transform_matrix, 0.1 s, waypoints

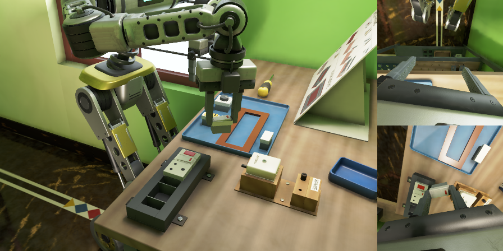R 556 -265 124, 0 0 -100, 67 74 0, 44. L 280 59 56, 0 0 -100, 0 100 0, 110. Camera 870 -801 470, -51 69 -51, 79 61 2
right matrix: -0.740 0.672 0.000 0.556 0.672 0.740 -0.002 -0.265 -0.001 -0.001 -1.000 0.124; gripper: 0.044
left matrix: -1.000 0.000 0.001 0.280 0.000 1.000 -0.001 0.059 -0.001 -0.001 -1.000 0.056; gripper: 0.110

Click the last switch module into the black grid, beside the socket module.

right matrix: -0.622 0.783 0.000 0.556 0.783 0.622 -0.002 -0.298 -0.001 -0.001 -1.000 0.131; gripper: 0.034
